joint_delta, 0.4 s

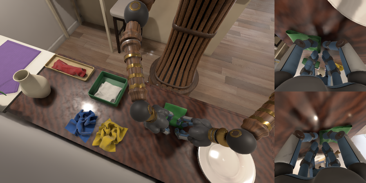R joints 15 74 -94 42 112 -77 -113, 811 -27 42, -24 43 -87, -65 60 48, 30, tips 0 -24 179, 24 0 179, 0 25 179, -25 0 179. L joints 24 73 -94 53 111 -72 -106, 806 68 42, -18 -49 -85, 57 65 -50, 30, tips 0 25 179, 25 0 179, 0 -25 179, -24 0 179. Torso joints 353. Base. Camera 1036 -112 745, -44 -15 -88, -35 93 2

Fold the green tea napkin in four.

R519508502534490513511501t500500500i500500500m500500500r500500500 L513515491526502514508499t500500499i500500500m500500500r500500500 B500500500
